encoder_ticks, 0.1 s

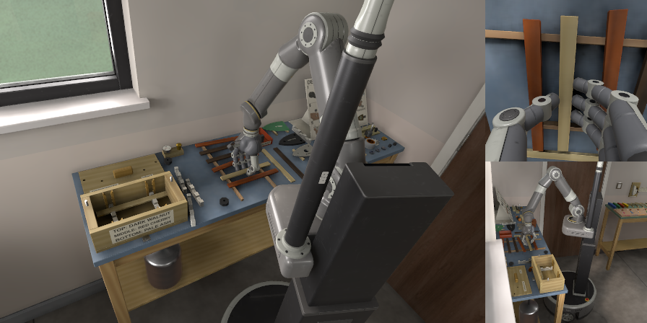R joints -18 31 7 123 -17 34 0, 453 182 28, -3 -2 -100, 92 39 -4, 18, tips 0 -23 175, 30 19 178, 0 19 178, -30 19 178. Torso joints 820. Base. Camera -500 416 866, 75 -17 -63, -13 -99 11
1840,2401,2132,3443,1859,2429,2048,18,0,-23,175,30,19,178,0,19,178,-30,19,178,820,0,0,2048

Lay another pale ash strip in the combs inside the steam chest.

1840,2399,2133,3443,1859,2432,2047,3,0,-16,173,30,15,177,0,15,177,-30,17,177,820,0,0,2048
